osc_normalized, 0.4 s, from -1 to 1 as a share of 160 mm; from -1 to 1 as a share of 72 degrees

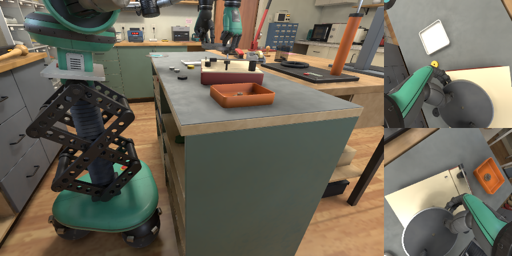R 554 -171 992, -3 63 -78, 1 -78 -63, 19, tips 15 39 123, 24 74 126, 6 74 126, -10 43 56, -22 42 51. L 550 -54 992, 3 -62 -79, 5 -79 62, 18, tips 15 -35 123, 24 -68 125, 7 -67 125, -10 -43 56, -22 -42 51. Base. Camera 72 -900 1057, 37 80 -47, 91 -41 1

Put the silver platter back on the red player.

[0.133, -0.175, 0.000, -0.003, -0.004, 0.007, 0.90, 0.000, -0.005, 0.006, 0.000, -0.007, -0.001, 0.000, 0.000, 0.000, 0.000, 0.000, 0.000, 0.000, 0.000, 0.000, 0.141, -0.170, 0.003, -0.001, -0.001, 0.006, 0.93, 0.000, 0.000, 0.000, 0.000, 0.000, 0.000, 0.000, 0.000, 0.000, 0.000, 0.000, 0.000, 0.000, 0.000, 0.000, 0.000, 0.000, 0.000]
